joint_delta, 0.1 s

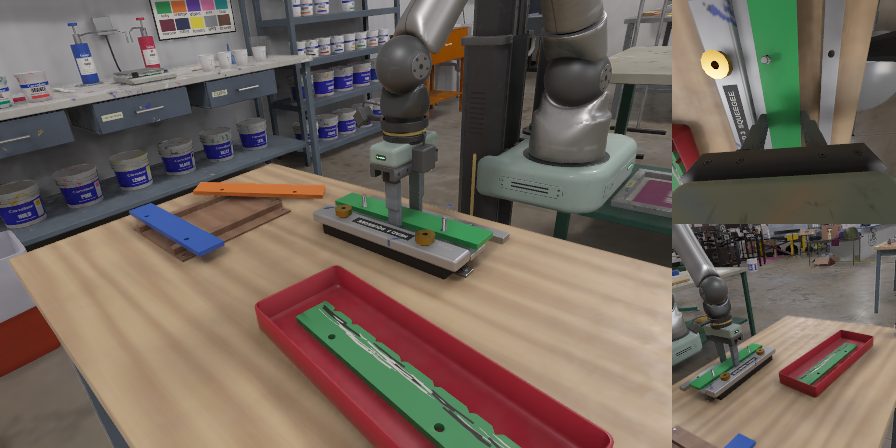R joints 97 25 -5 114 3 41 -103, -47 -453 43, 0 -1 -100, 1 100 -1, 45. Torso joints 335. Base. Camera 329 -962 341, -65 61 -44, 71 70 -9

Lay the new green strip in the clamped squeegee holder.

R500502500501500498500490 B500500500
